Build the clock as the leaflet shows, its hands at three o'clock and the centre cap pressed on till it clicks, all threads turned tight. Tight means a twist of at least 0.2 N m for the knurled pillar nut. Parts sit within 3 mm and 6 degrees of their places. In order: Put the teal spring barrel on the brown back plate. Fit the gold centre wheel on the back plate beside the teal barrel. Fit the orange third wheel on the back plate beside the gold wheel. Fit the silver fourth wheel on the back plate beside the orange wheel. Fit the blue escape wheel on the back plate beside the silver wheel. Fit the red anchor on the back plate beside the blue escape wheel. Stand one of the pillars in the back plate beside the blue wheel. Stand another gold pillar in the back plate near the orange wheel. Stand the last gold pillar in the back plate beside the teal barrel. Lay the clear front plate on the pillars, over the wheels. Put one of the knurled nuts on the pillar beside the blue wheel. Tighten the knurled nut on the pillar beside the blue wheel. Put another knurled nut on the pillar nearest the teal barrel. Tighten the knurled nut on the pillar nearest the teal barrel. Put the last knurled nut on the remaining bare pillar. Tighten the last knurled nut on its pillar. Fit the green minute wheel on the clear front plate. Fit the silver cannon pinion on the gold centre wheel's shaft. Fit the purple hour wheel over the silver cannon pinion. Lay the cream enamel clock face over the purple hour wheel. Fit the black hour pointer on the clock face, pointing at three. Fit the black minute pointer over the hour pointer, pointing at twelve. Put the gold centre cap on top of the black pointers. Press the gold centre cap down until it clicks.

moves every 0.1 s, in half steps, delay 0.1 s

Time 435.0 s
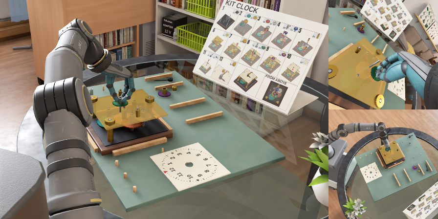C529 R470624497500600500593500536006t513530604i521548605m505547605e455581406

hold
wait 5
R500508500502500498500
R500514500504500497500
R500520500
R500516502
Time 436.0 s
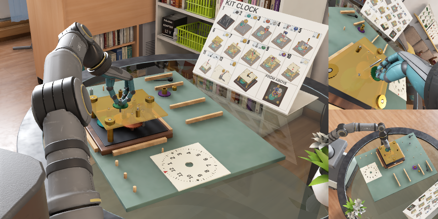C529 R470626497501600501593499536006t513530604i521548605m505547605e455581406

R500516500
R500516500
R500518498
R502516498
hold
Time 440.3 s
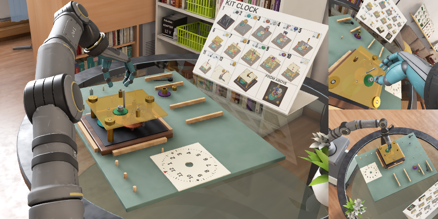C529 R468614501501600502595498530028t513519605i520559605m505560605e450582411

B501544468
B502549464
B502553461
B502557458
B502561455
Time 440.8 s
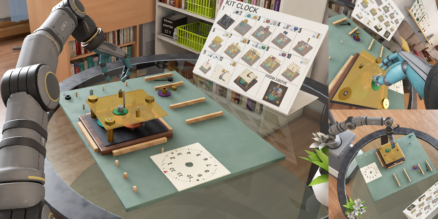C529 R466614509501600502598498518028t513519605i520559605m505560605e437582422

B503565453
B503568451
B503570448
B503572446
B504575445
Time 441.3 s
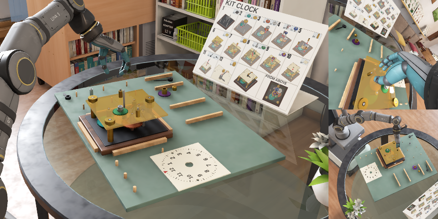C529 R464614520502600501600498501028t513519605i520559605m505560605e421582439

B504577444
B504578443
B504578442
B504579442
B504579442
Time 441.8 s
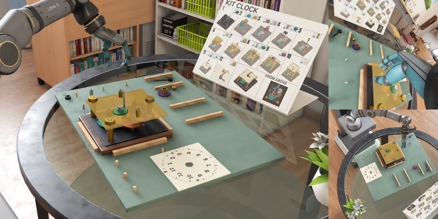C529 R464614534502600501598498480028t513519605i520559605m505560605e406582463

B504579442
B504578443
B504577444
B504575445
B504573446
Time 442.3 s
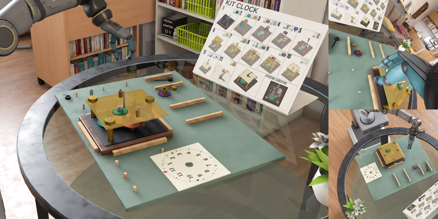C529 R468614548502600500591498459028t513519605i520559605m505560605e395582495

B503571448
B503568450
B503565452
B503562454
B502559457
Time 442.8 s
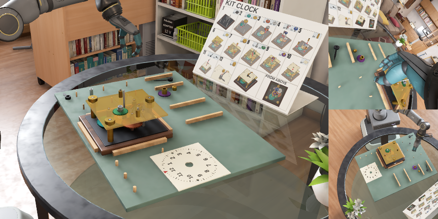C529 R473614559502600500583498444028t513519605i520559605m505560605e392582520

B502554460
B501550463
B501545467
B501541470
B501536474
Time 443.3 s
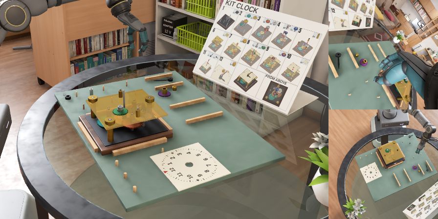C529 R478614566502600500575498434028t513519605i520559605m505560605e392582534

B501531477
B500525481
B500520485
B500515490
B500509494
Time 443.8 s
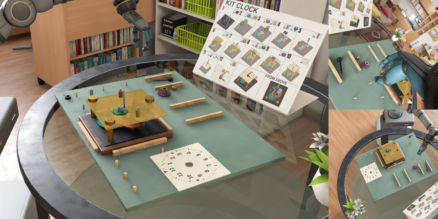C529 R481614569502600500570498429028t513519605i520559605m505560605e393582546

hold
R500498498
hold
hold
hold
hold
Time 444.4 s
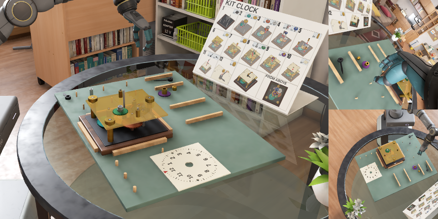C529 R481614570502600500570498429028t513519605i520559605m505560605e393582547

hold
R484506488
R464516478500502500500
R435526462
R415536453500502502500
R402542447500502502500
R397546442501504504500
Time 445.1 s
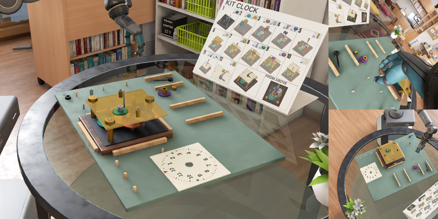C529 R473618565503600500569498428028t513519605i520559605m505560605e383570544

R395548442
R397548442501504504500
R399546444499504504500
R406544447
R428542459499504504500
